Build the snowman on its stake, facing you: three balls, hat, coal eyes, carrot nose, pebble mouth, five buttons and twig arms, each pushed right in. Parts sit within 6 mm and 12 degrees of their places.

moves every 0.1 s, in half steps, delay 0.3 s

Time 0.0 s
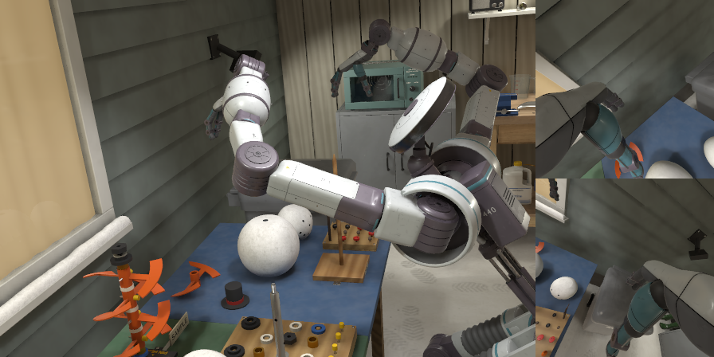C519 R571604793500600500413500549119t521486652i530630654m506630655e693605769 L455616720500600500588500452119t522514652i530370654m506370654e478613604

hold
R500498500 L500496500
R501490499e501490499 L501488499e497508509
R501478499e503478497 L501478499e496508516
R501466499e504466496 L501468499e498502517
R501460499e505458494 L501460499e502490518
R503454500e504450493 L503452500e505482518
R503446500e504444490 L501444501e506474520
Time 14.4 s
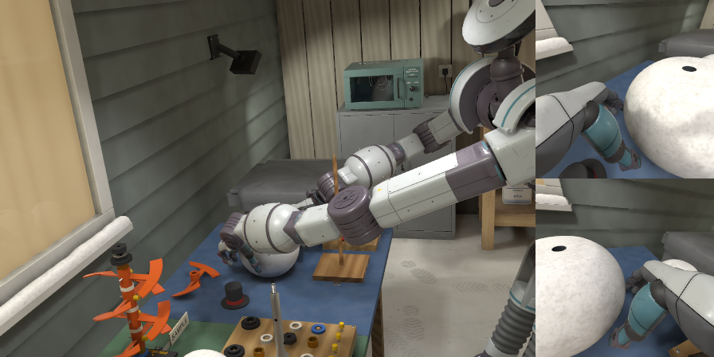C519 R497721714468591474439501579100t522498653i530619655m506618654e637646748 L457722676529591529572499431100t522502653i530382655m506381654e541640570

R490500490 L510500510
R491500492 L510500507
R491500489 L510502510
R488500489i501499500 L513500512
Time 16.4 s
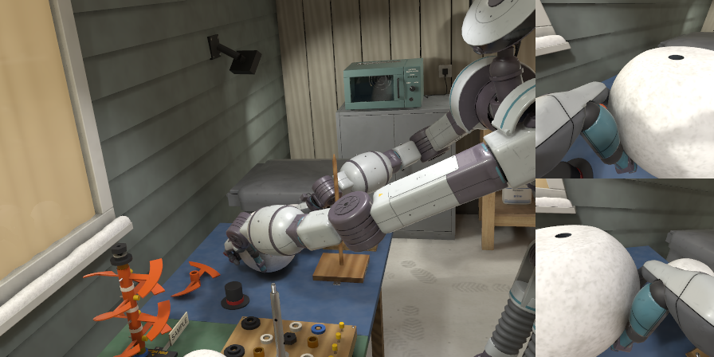C519 R492719710466590472439502579104t518495652i530620654m506618654e634650746 L461719679530590531574499432103t513504652i525378653m506384654e540641564

R473438485t517511503 L506442528e485460510
R461402488 L497406530t509496502i505506502e478442506
R459382488t518512503 L494388530t509494502i505507502e476434505
R463376490t518513502i504492501 L499382530t509492502i505509502m500501500e475432501
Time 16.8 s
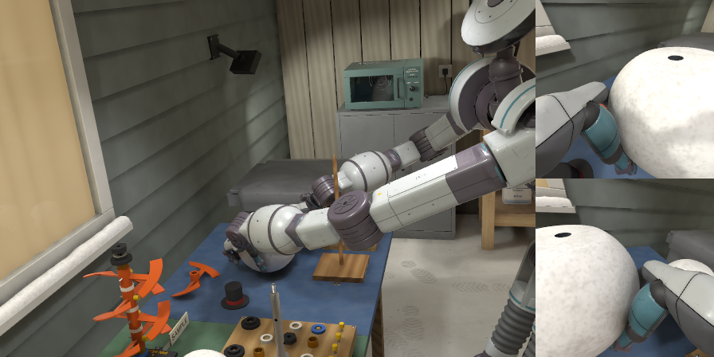C519 R491715710466590472439502579104t519494652i530619655m506618654e633649747 L459716679531590532574499432107t512507652i525377653m506382654e538638564

R469370490t507506501i501497500m500499500 L505376530t509492503e474430495
R476366488t503508501i500496500m500498500 L514370529e473428488
R484366485t503509501i500497501m500497500 L521370528t509495502i505508503e474428484
R490366485t505506501i502498501m500499500 L525370523t509495502i505507503e477428484
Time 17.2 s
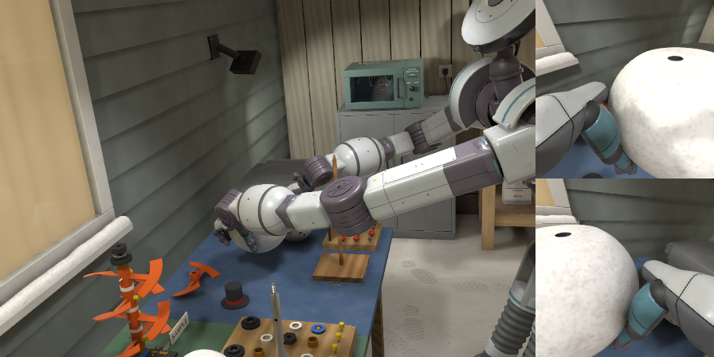C519 R485694711466590472439502579100t519496653i530616655m506618654e628641749 L454694680531590532574499433105t512505652i525377652m506383654e534627563

R492366485t507504501 L526368522i505508503e480424486
R492366485t508502501i503498501 L526366522t509494502i505509502e484422493
R492370485m500501500 L526370522t509493502i505510502e487424499
R492370485t509501502i504498501 L526370522e489424503
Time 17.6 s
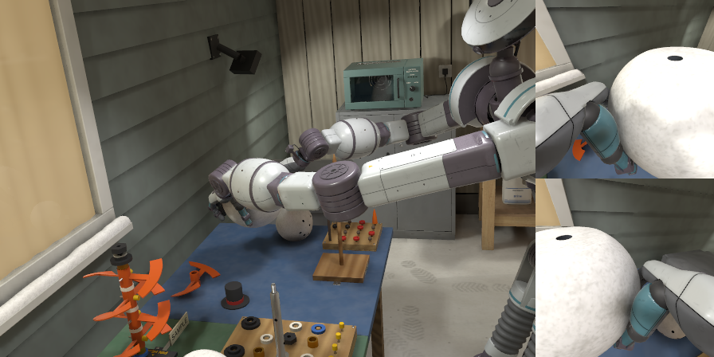C519 R484669711466590472440502580098t512499652i526618654m506616654e625633752 L453670680530590532574499433107t513506652i525376653m506383654e529614558

R494370486i504498501 L525366523t508494502e490422507
R494368486t510501502m500501500 L526366522t508496502i505507502e493408510
R494368486 L527366520t508497502m500499500e496398513
R495370485t510504502 L527364520e500402517
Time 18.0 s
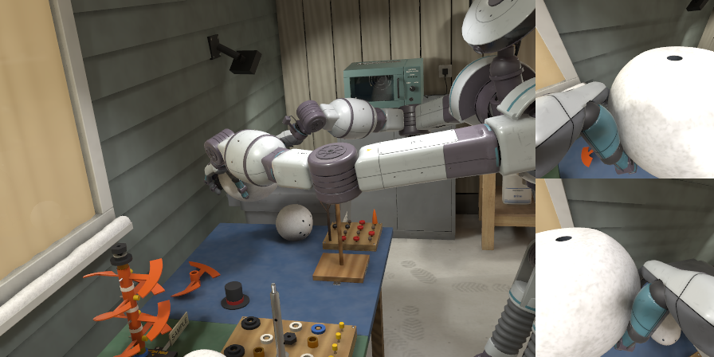C519 R484645711466590472440502580101t511497652i526619654m506617654e621627754 L453647680530590532574499433105t513505652i525377652m506383654e527602555

R497372486t510506502i504495501m500499500 L527368520t509497502i505506502e503414523
R495382487t510507502 L527380520e505426524
R494396486t510507502i504495501 L525392521t509495502i505507502e506432525
R495428485t511505502 L525422521t508492502i505509503m500501500
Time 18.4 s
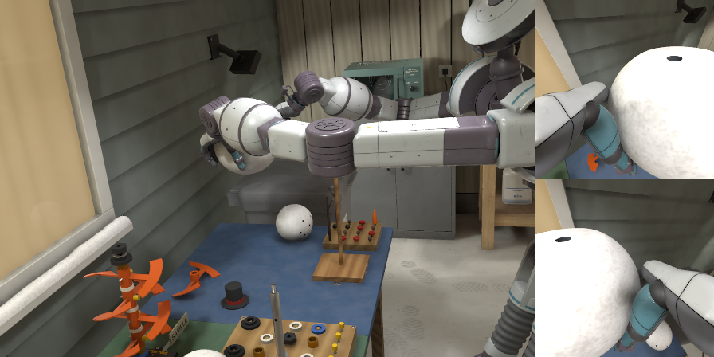C519 R485621711466590472439502579102t511497652i526620654m506618654e613622753 L453623680531590532574499433107t513507652i525377652m506382654e527586556

R495462485t511504502i504497501 L526456519
Rt510502502i504498501
Rm500501500
R494494486 Lt508495502i505508502
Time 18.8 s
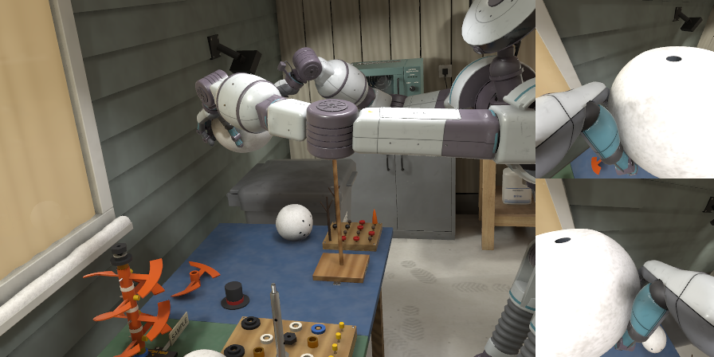C519 R485607711466590472439502579099t511498652i526618654m506617654e607619751 L453609680531590532574499433107t514506652i525376653m506383654e527579557

Rt511502501i504498501 Lt508496502m500499500 B499500500
Rt511504502 Lt508497502 B494500501
Rt511505502i504497501 Li505507502 B483500503
Rt511504502 B469500505
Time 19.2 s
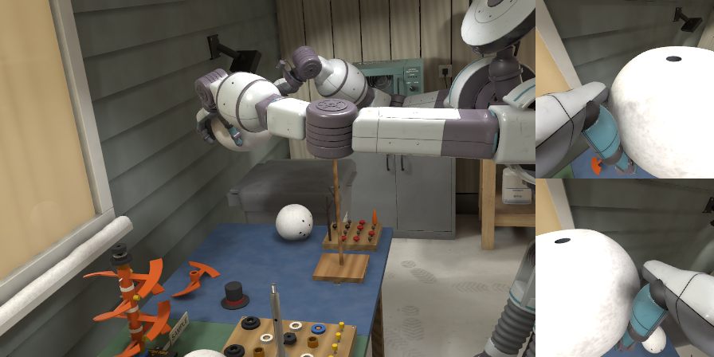C519 R484607711466590472439502579101t510497652i526619654m506617654e607619751 L453609680531589532574498433107t514506652i525376653m506383654e527579557

Rt511503502 Lt508494502i505508502 B456500507
Ri504497501 Lt508492503i505509503m500501500 B446500509
Rt511502502 Lt508491503 B438499511
Ri504498501 B433499511
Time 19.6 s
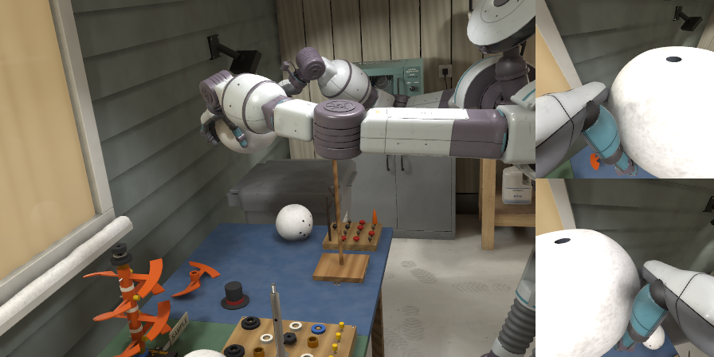C519 R492608708467590471438502579101t511497652i526620654m506618654e615619750 L461610677532589532575497434108t513508651i525376652m506382654e538579555

Lt508490503i505511503m500501500 B431499512
Rt511504502i504497501 Lt508488503i505513503m500502500 B432499511
Rt511505502i504496501m500499500 L523488522 B435499511
Rt511506502i504495501 B441499510
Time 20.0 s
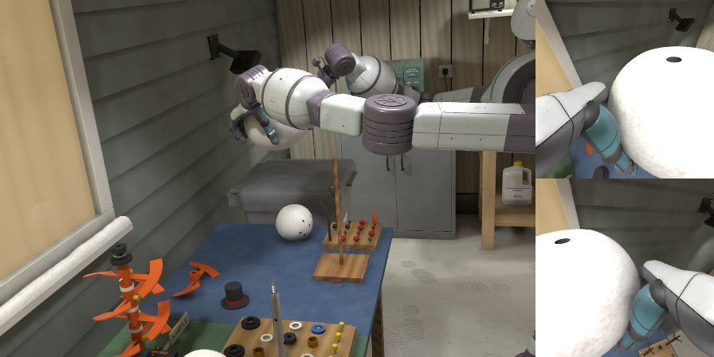C519 R517607702467590470436502577103t510496652i526620654m506618654e637619748 L487609670530589533577498436108t513508652i525375653m506383654e566579551

Lt508490503i505511503 B449499509
Rt511504502i504497501 Lt508492502m500499500 B459500507
Rm500501500 Lt508493502i505510502 B472500505
Rt511503502i504498501 Lt508494502i505509502 B485500503
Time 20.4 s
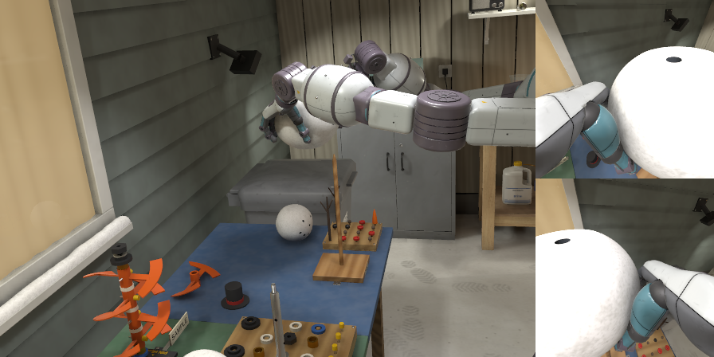C519 R539606698467589469434501575100t510497652i526619654m506617654e657619747 L510608665528590534579499438106t513506652i525376653m506384654e591579548

Rt511502502 Lm500499500
Ri504498501 Lt508496502
Li505507502m500499500
Lt508496502
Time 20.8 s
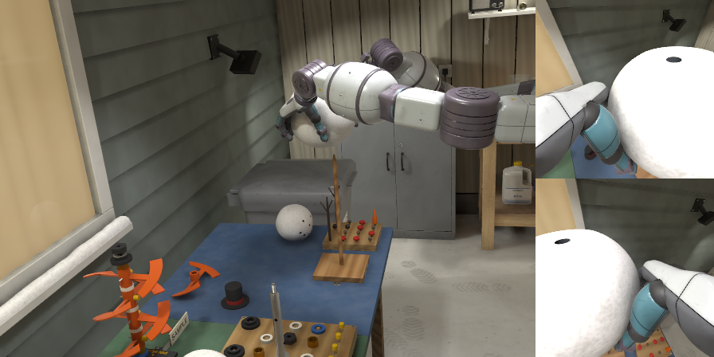C519 R545606696468589469433501574102t510497652i526619654m506618654e663619747 L517608663528590534579499439106t513506652i525377652m506383654e600579546

Rt511504502i504497501 Lt508496502m500499500
Rt511505502i504496501
hold
Lt509494502
